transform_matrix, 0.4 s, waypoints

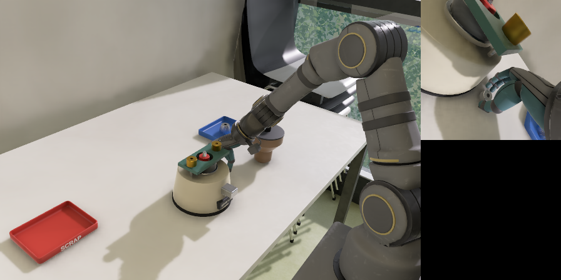R 494 -105 758, 0 0 -100, 94 35 0, 31, tips 13 17 104, 20 61 105, 5 61 106. Base. Camera 27 594 1334, 50 -71 -50, -79 -61 6
matrix: -0.347 0.938 -0.004 0.494 0.938 0.347 0.001 -0.105 0.002 -0.004 -1.000 0.758; gripper: 0.031; thumb: 0.013 0.017 0.104; index: 0.020 0.061 0.105; middle: 0.005 0.061 0.106
base: 0.000 0.000 0.000

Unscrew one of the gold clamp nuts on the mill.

matrix: 0.063 0.998 -0.004 0.487 0.998 -0.063 0.001 -0.102 0.001 -0.004 -1.000 0.861; index: 0.020 0.060 0.106
